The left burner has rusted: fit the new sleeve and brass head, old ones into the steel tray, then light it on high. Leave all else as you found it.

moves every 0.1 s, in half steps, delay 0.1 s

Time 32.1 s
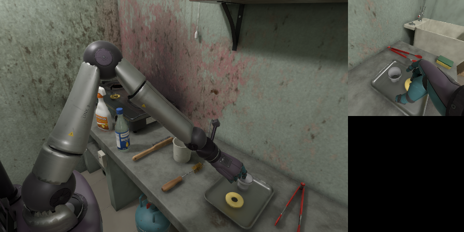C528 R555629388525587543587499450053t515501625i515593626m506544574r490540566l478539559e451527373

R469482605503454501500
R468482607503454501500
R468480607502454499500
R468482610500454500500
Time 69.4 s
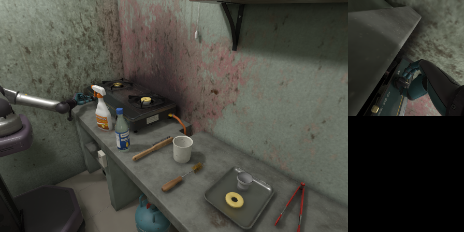C528 R346644576573508567432500574032t515524624i524570625m506570626r490540566l479539560e247608503

Re505500504
R504498502
hold
hold
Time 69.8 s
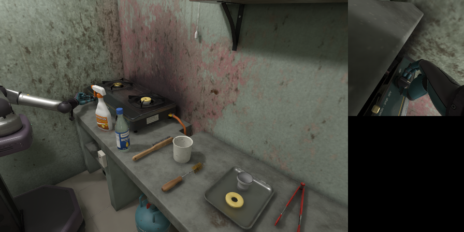C528 R347644577573509567432500574032t515523624i524570625m506570626r490540566l479539560e248608504

hold
Rt500504500i500495500m500494499
hold
Rt500504500i500495500m500495500
Rt500503500i500495500m500496500
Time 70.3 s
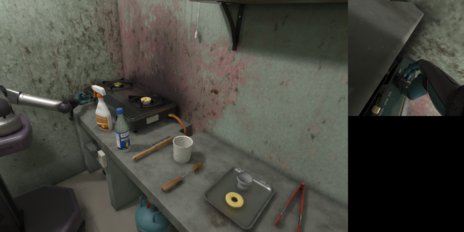C528 R347644577573509567432500574024t515527624i524566625m506565625r490540566l479539560e248608504

Rt500503500i500495500m500496500
Rt500503500i500495500m500495500
Rt500504500m500495500
R501498497i500500499m500501500
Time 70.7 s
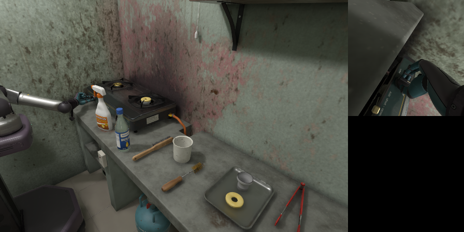C528 R347644577573509567432500574016t515530624i524561626m506561626r490540566l479539560e248608504

Rt500504500
Rt500504501i500501500
Rt500504500
Rt500505500i500501500
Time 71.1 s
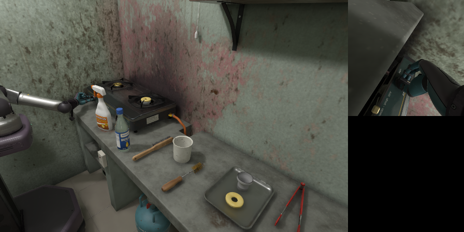C528 R347644577573509567432500574013t515535625i524562625m506563625r490540566l479539560e248608504

Rt500506500
hold
Rt500505498i499496499m500497499
Rt502517492i498490497m500490496r500501498l500500498
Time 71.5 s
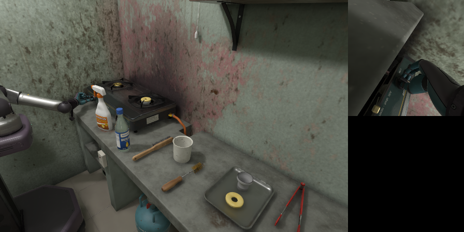C528 R347644577574509567433500574009t515539625i524563625m506563625r490540566l479539560e248608504

Rt503529485i498484495m499484493r500500497l501500497
Rt504532483i498484494m499484492
R499498498499500498500r500500497l501501497
R499498498488500489500i497484494r500500497
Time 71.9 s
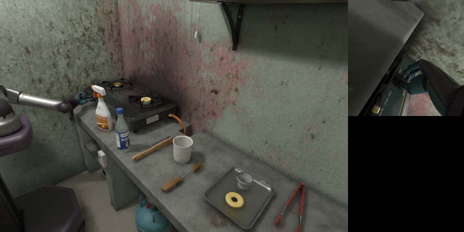C528 R347644577573509567432500574006t515540624i524560625m505561625r490540563l479539556e248608504

R499498498477500479500r500500497l500500498
R499498498468500473500r500500497l500500498
R499498498466500469500
R499500498465500468500r500501497l500501498e479498482
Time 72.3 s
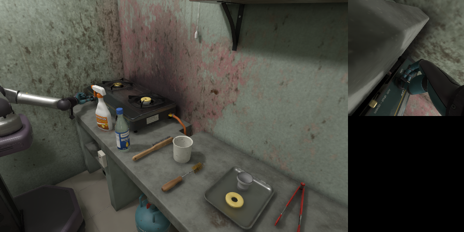C528 R347644577575509566434521572006t516540624i524561625m505559624r491540559l479540554e245607502

R499500498465500468500
R499500498465500468500
R499500498465500468500m500487493r499501499l500501499
R499500498465500468500e479494482
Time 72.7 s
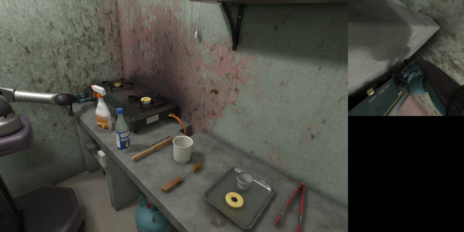C528 R347644577576507564440547565006t516540624i523561625m506559624r490541557l479541552e243606500

R499502498464500469500
R499502498464500469500t502531483r500501499l500501499
R499502498464500469500
R499502498465500468500
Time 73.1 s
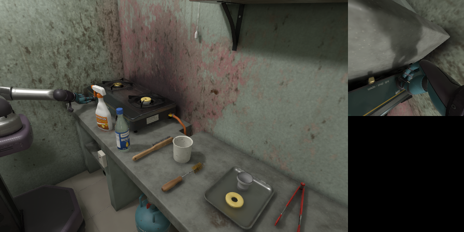C528 R347644577577506563451570553006t516539624i523560625m506559624r490542556l478542551e240604498

R499502498465500468500
R500502496465500468500e488482489
R500502496465500468500
R500504496464502469500
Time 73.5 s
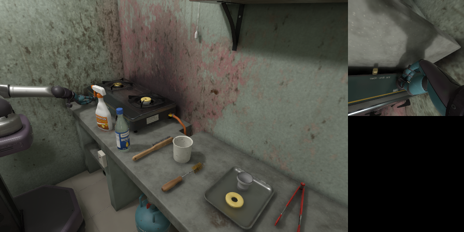C528 R347643577578504562467587537006t516539624i523560625m506559624r490542556l478542551e238601496

R500504496464502469500e497470495
R500504496464502469500t502532483m499488494r500501500
R500504496463500467500
R501504494464500466500e498492497
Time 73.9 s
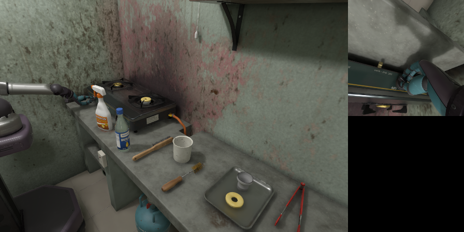C528 R347644577579502561484597517006t517539624i523561625m505558624r490543556l478542551e238596495

R501504494465500468500i498483493m500490495
R501504494465500468500
R503502493466502469500t499532483m501492496
R503502493474502478500
